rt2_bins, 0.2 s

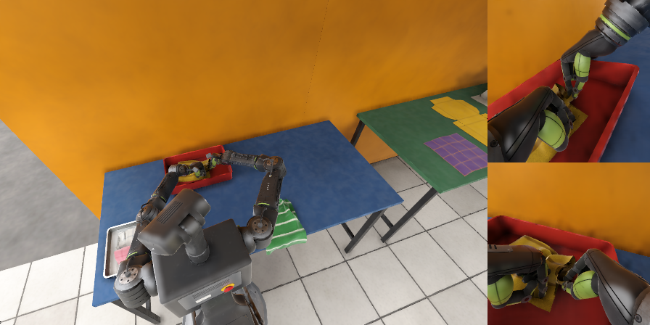R 651 -203 839, 10 44 -89, 98 -19 1, 0, tips 13 39 125, 16 52 126, 6 45 63, -10 42 56, -22 42 51. L 627 -151 818, -13 -36 -92, -79 60 -12, 0, tips 21 -44 80, 17 -48 124, 6 -43 75, -10 -41 66, -22 -39 60. Base. Camera -284 -29 1909, 62 -26 -74, -40 -92 -2

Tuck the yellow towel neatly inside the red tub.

0 125 128 125 128 128 128 254 128 128 128 128 128 128 128 128 128 128 128 128 128 128 128 128 128 128 128 128 128 255 128 128 128 128 128 128 128 128 128 128 128 128 128 128 128 128 128 128
